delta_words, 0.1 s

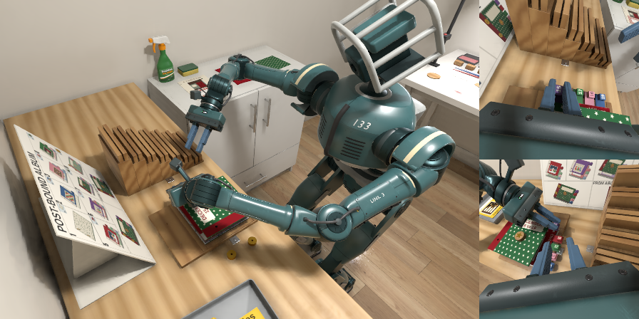R -124 603 721, -34 58 -74, -91 0 42, 28. L -160 671 616, -46 62 64, 81 -1 59, 14. Base. Camera 749, 2 67 74, 100 -2 0

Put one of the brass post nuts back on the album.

R right 0 L left 13 down 4 away 11 ccw 1 close 14 B500500500
